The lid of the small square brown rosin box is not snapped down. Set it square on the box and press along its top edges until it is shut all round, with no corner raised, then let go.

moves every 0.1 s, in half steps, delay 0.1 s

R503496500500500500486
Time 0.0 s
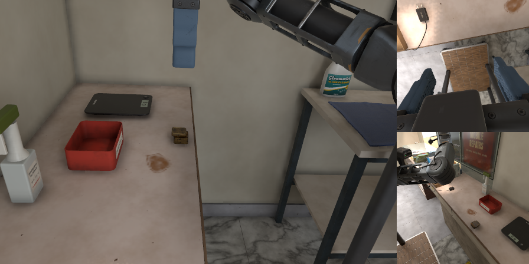C529 R496530362501600500493500600094e531513434

R503506514e518494513
R501518535e548482532
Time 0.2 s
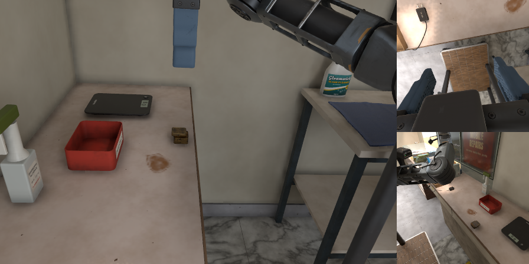C529 R496531363501600500493500600094e532513435

R499532562e577474548
R499544582e601468556
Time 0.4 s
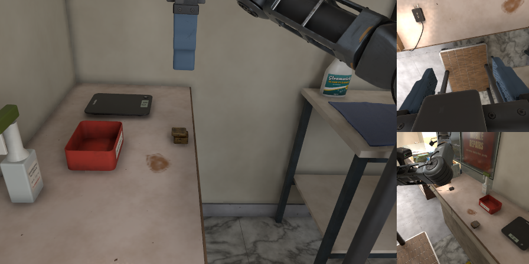C529 R496535368501600500493500600081e540510440

R500552595e608468551
R500552595e600472540
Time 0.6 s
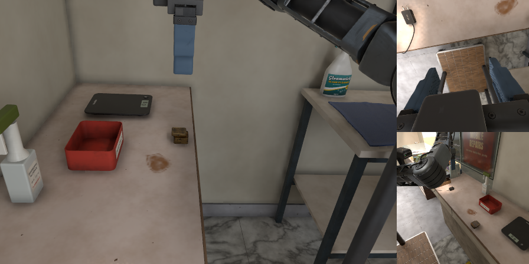C529 R495540378501600500493500600080e551507445

R500554595e581502535
R500554592e563534534
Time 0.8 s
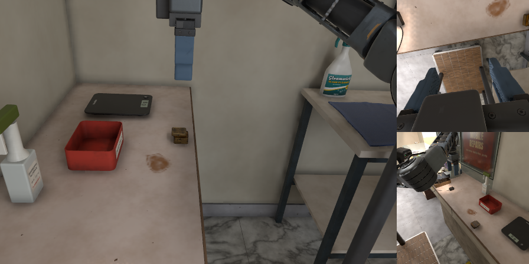C529 R495546388501600500493500600080e560506449

R498556593
R498556593501500501500e556528524
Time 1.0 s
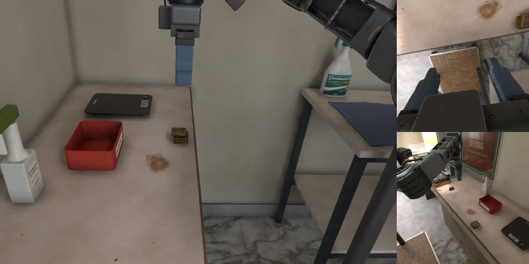C529 R495552398501600500494500600080e565511452

R498558593e556514518
R498556590e548520515
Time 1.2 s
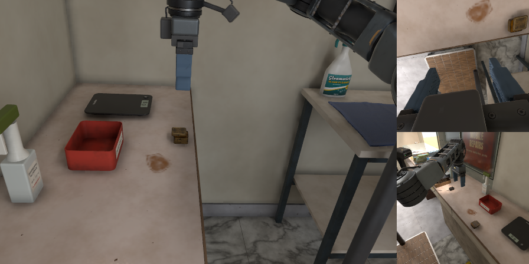C529 R494559408501600500493500600080e571513454

R500558589e539538515
R500558589e535544513
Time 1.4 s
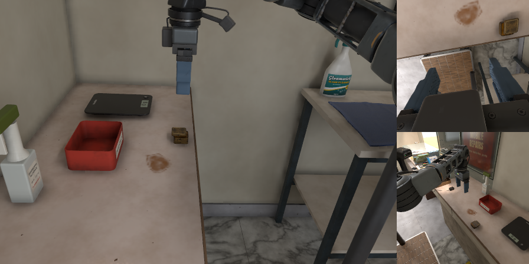C529 R494566418501600500493500600080e576517456

R498560588e530542510
R498566588e525546509
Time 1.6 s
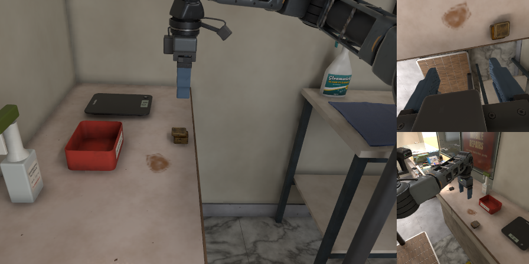C529 R494572427501600500494500600080e579521457

R498566585e524544507
R499570582e515544505
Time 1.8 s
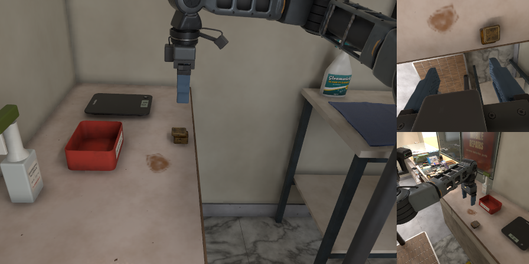C529 R493580437501600500493501600080e581526457

R499574574e511544503
R497580569
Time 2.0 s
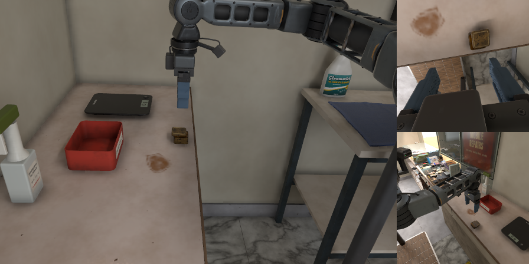C529 R493588445501600500493500600080e582531458

R500570552e508556500
R501552527
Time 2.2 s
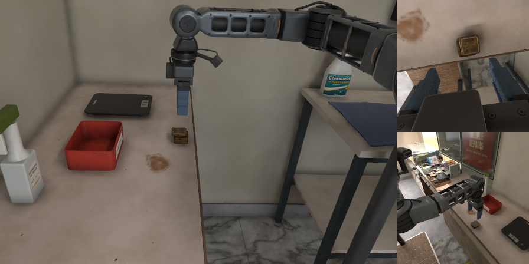C529 R493596451501600500493500600080e583536458

R501528507
hold
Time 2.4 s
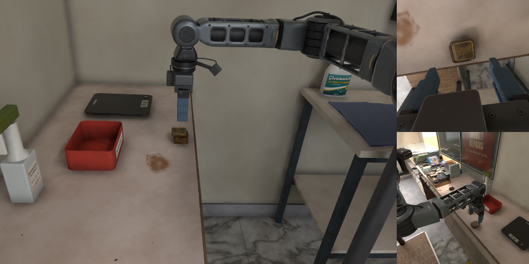C529 R493600452500600500493500600080e583539458

R501498499
hold
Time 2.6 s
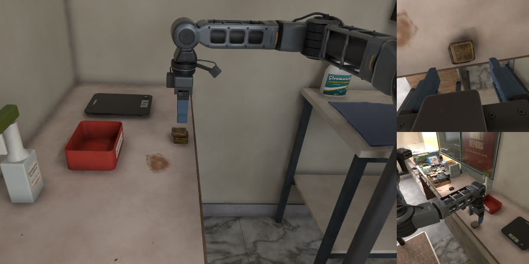C529 R493600452500600500494500600080e583540458

R501496499
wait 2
R503494497
hold
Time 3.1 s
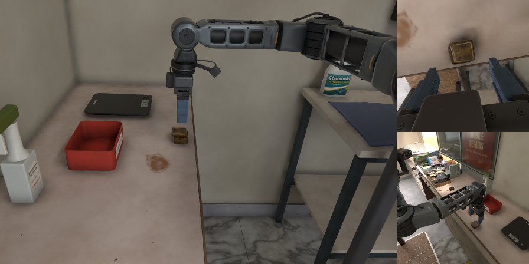C529 R493600452500600500493500600080e583540458

R503494497
hold
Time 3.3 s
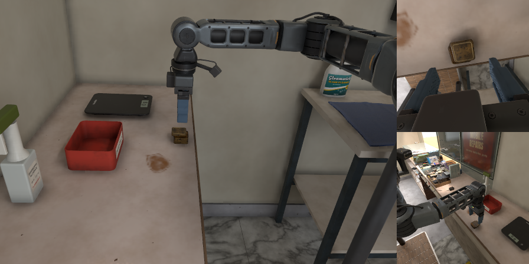C529 R493600452500600500493500600080e583539458

hold
R496522501500500500478
R491548503
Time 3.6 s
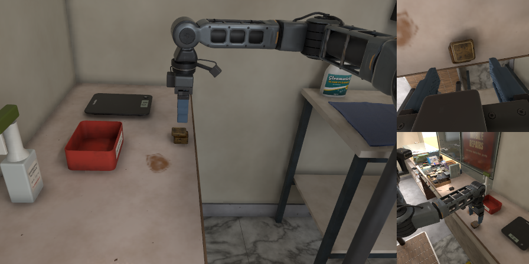C529 R493600452500600500494500600080e583540458

R491560503499500501500
R496550501
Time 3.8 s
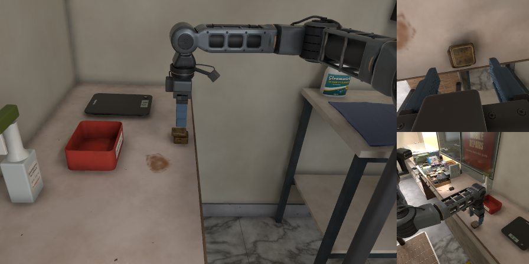C529 R491607452501600500494500600080e582545457

R499538499
R500526497e499510499
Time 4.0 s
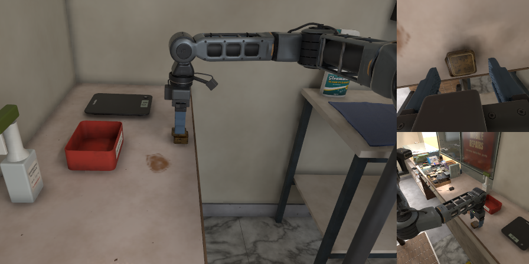C529 R491612453500600499494501600069e582548457

hold
R503500500
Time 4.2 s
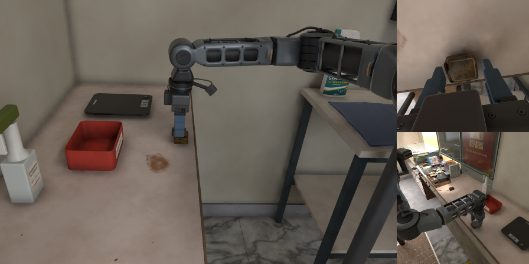C529 R491615452500600499494501600058e581548457

hold
R501496499501500501478
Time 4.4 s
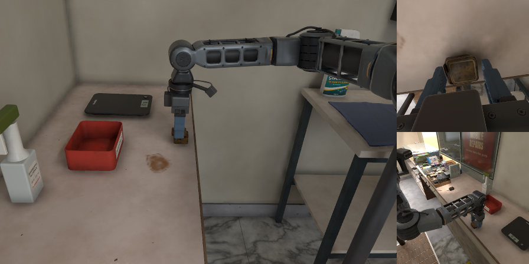C529 R491615453500600499494501600058e582548457

hold
hold
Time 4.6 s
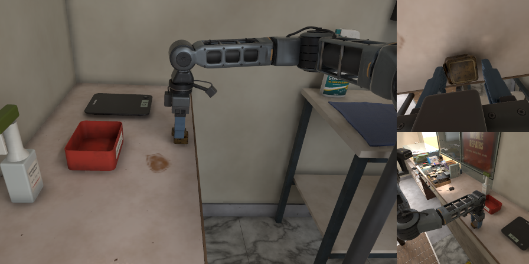C529 R491615452499600500493500600058e582548457

hold
hold
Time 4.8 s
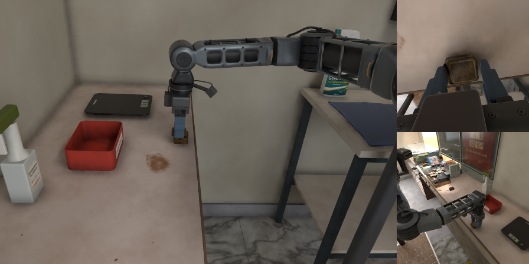C529 R491615452499600500494500600045e582548457

hold
R501492499
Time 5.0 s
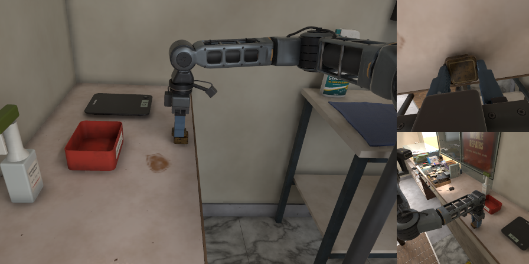C529 R491615452499600500494500600044e582548457

R501486499
R501484499
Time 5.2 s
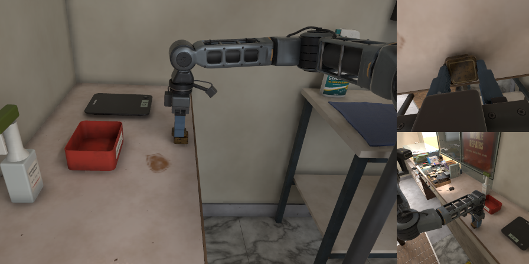C529 R491614452499600500494500600044e582547457

hold
hold
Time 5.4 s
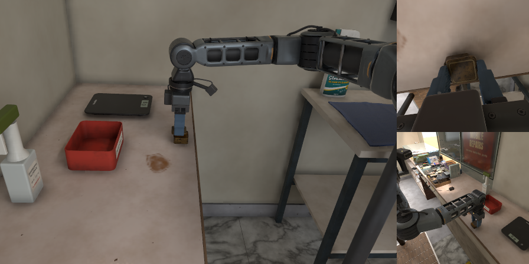C529 R491613452499600500494500600044e582547457

hold
R509498492
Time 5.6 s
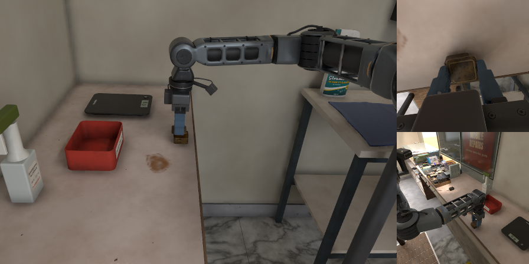C529 R491613452499600500494500600044e582547457

R514498486
R512500489
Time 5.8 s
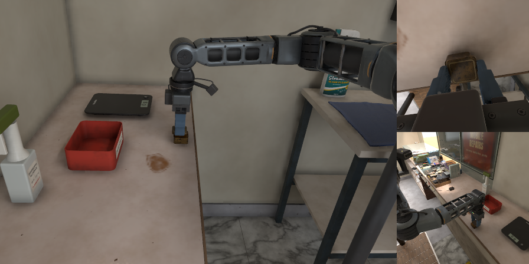C529 R492613451499600500494500600044e583547457

R507504496
R503508497
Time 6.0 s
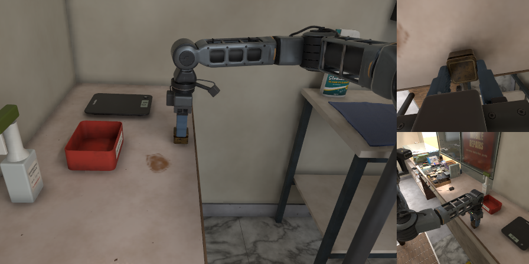C529 R493614451499600500494500600044e583548457

R501510499
R501512499
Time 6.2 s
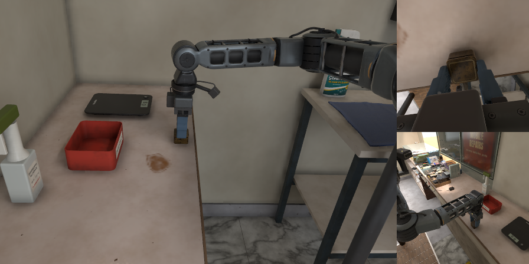C529 R493614451499600500494500600044e583548457

R501518499
R501518499
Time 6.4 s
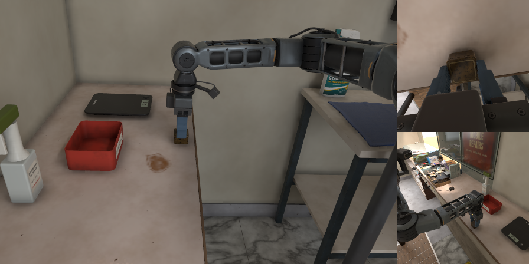C529 R493615451499600500494500600044e583549457

R501516499
R501502499
R501488499
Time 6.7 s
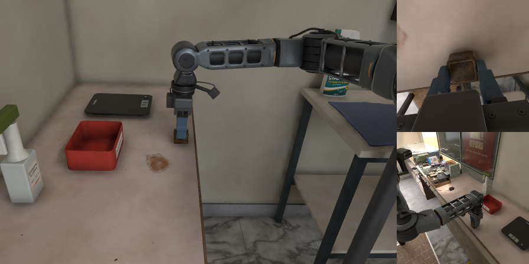C529 R493615451499600500493500600044e583549457

R501486499
hold
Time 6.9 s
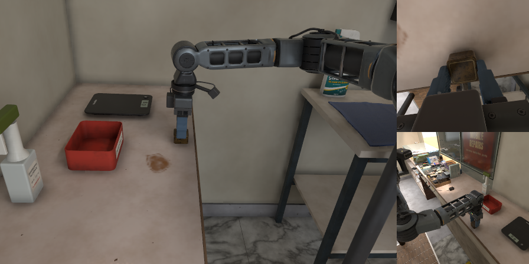C529 R493614451499600500494500600044e583548457

hold
R503494500
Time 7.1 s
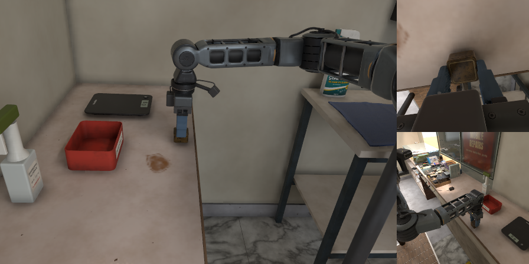C529 R492614451499600500494500600044e583548457

hold
hold
hold
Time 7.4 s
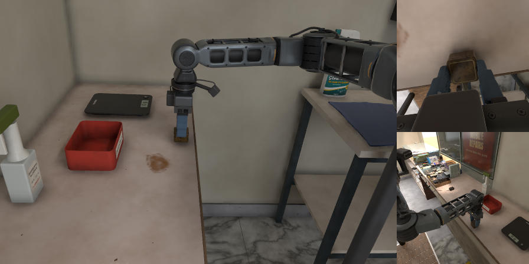C529 R493613451499600500494500600044e584548457

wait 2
R501500499
R501504499500500500514
R501504499500500500510
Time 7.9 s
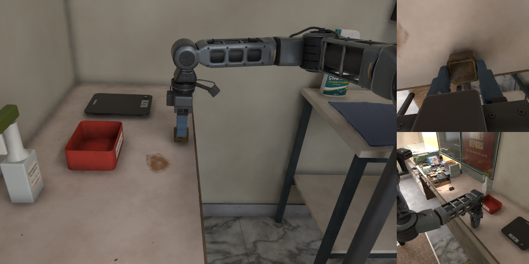C529 R493614451499600500494500600044e583549457

hold
hold
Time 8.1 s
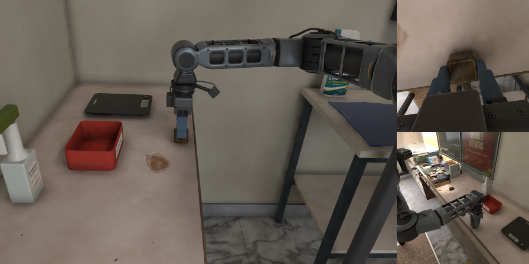C529 R493615451499600500494500600044e583549457

hold
hold
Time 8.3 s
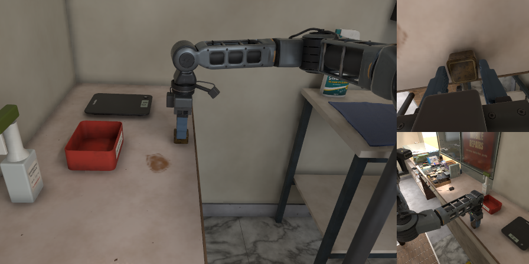C529 R493615451499600500494500600057e583549457

R503494500
R501486499e499488501
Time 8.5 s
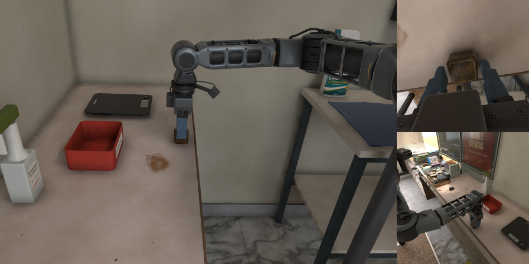C529 R493614451499600500494500600054e583549457

R501480499500500500476
R501484499
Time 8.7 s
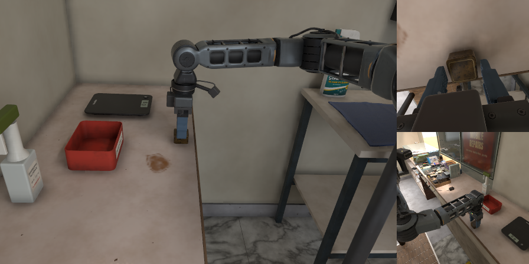C529 R493613451499600500494500600050e583547457

hold
R501496499
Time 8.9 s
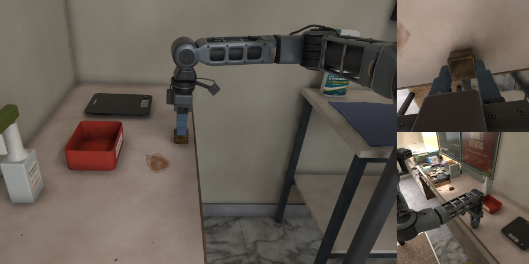C529 R493612451500600500494500600032e583547457

R501498499
R501506499
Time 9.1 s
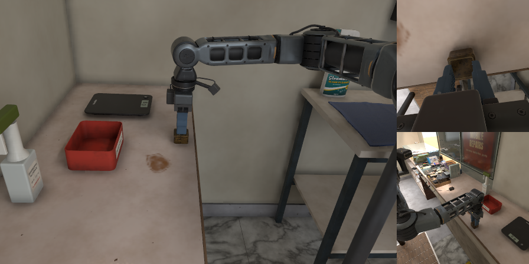C529 R493612451500600500494500600030e583547457

R501514499
R501514499
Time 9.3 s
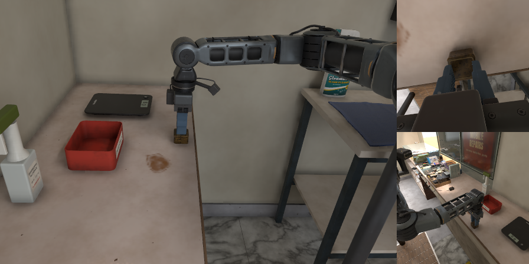C529 R493613451500600500494500600030e583548457

R501514499
R501516499
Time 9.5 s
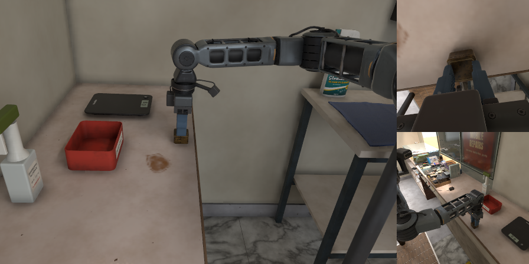C529 R493614451500600500494500600030e583548457

R501514499
R501500499
R501486499500508500500
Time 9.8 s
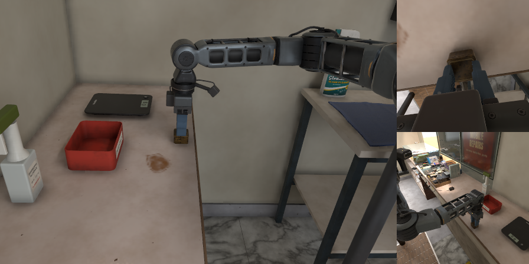C529 R493614451500600500494500600030e583548457

R501484499499544501500e501492501
R501486499499584501500
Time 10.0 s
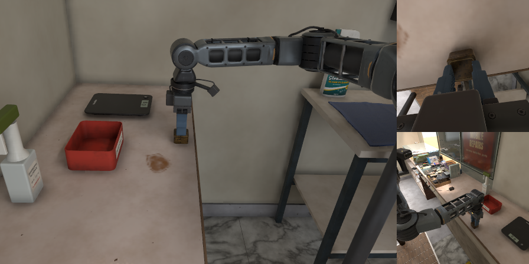C529 R492612451500600500506500600030e583547457

R503494500500604500500
R501496499500608500500e503518497
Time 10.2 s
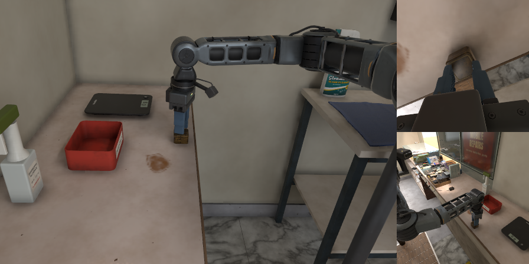C529 R493612451500600500542500591030e583549457

R501496499500610500500
R501496499499608501500e501510499
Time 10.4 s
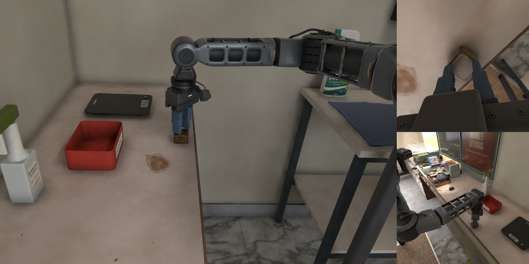C529 R492612451500600500574500568030e583550456

R501496499499608501500
R503496500500600500500
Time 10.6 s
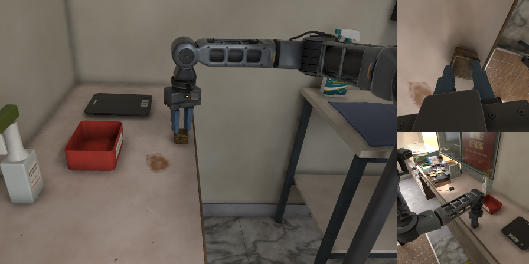C529 R492612451499600500594501535030e584551456

R501506499500566500500
R501516499500526500500
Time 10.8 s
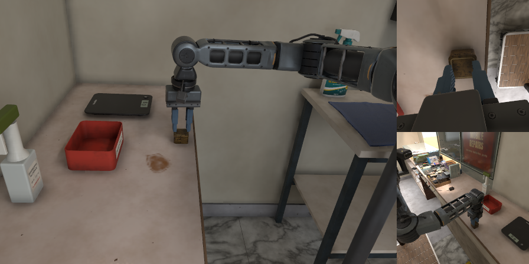C529 R492612451499600500600501508030e584554456

R501518499
R501514499
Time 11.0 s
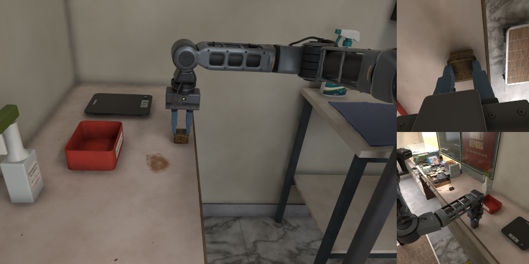C529 R492614451500600500600501506030e583555456

R501516499
hold
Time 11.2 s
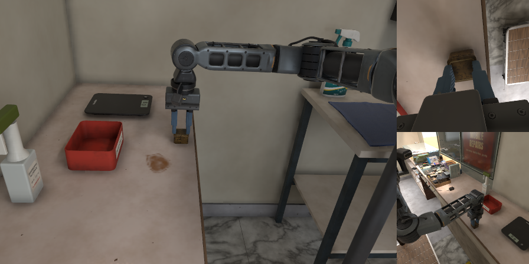C529 R492614451500600500600500506030e583555456

hold
R501488499e503488503
R503458497499500501540e503472506
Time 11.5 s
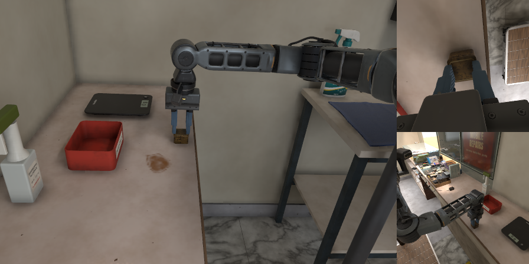C529 R492614451500600500600500506030e583554456

R502426493e504462507
R503414486e501456507
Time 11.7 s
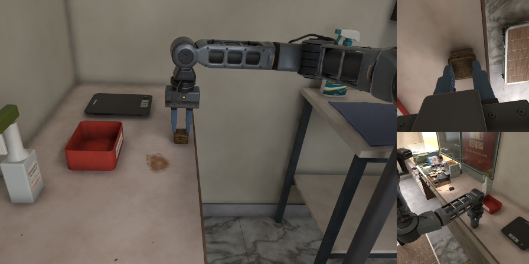C529 R493609451500600499600500505030e583550457

R503424480501498501500
R503442477
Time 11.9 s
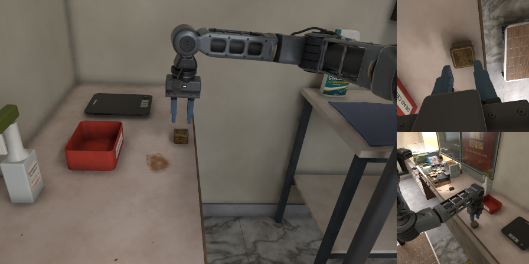C529 R493600449499600500600501506043e583546457

R502468484
R502486493
